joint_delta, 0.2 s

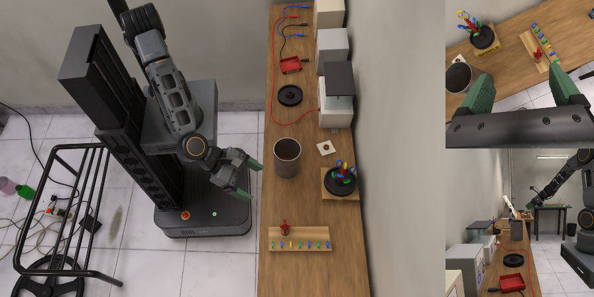R joints 69 3 122 72 39 79, 324 -378 205, 75 -27 -61, -36 -93 -2, 81. Torso joints 462. Base. Camera 376 -771 1028, -14 52 -84, 99 1 -15

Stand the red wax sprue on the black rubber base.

R459585408397442625460 B500500500
